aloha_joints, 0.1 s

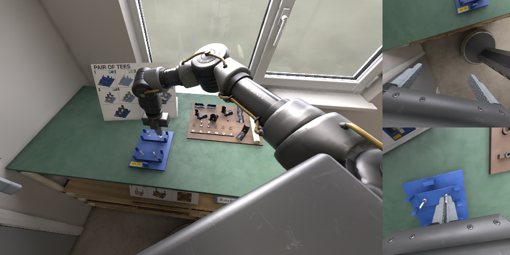R joints 89 3 -113 66 -69 8 6, 591 -84 66, 0 0 -100, -52 -85 0, 4. L joints 137 42 -120 127 -73 29 -70, 420 291 334, 0 0 -100, -87 -50 0, 110. Torso joints 763. Base. Camera 119 -32 654, 57 -27 -77, -43 -90 0
[2.383, 0.735, -2.086, 2.218, -1.269, 0.498, -1.213, 1.00, 1.555, 0.060, -1.970, 1.150, -1.201, 0.148, 0.101, 0.04, 0.763, 0.000, 0.000, 0.000]

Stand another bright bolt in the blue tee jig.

[2.383, 0.735, -2.086, 2.217, -1.269, 0.498, -1.214, 1.00, 1.555, 0.059, -1.970, 1.147, -1.201, 0.149, 0.100, 0.20, 0.763, 0.000, 0.000, 0.000]
